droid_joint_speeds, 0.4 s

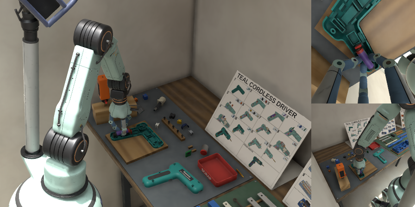R joints -35 16 130 -11 27 -154, 277 214 41, 0 1 -100, -95 -32 0, 16, tips 0 -12 146, 20 11 150, -11 7 148. Torso joints 256. Base. Camera -339 -1124 1263, 41 69 -59, 86 -51 0

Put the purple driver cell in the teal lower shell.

[0.00, 0.02, 0.00, -0.01, -0.03, 0.01, 0.99, 0.000, 0.000, 0.000, 0.000, 0.000, 0.000, 0.000, 0.000, 0.000, 0.000, 0.000, 0.000, 0.000]
